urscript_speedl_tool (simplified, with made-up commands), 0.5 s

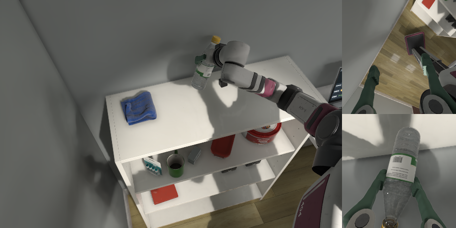R 106 644 718, -30 70 64, -94 -34 -7, 56. L -26 487 -78, 0 100 0, 43 0 90, 100. Camera 1802, -3 80 60, 100 4 0

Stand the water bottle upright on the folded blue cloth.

right: speedl(in_tool([-0.008, 0.077, -0.054, 0.00, -0.19, -0.23]), a=5)
right: rq_move(114)
left: speedl(in_tool([0.000, 0.000, 0.000, 0.00, 0.00, 0.00]), a=5)
left: rq_move(0)
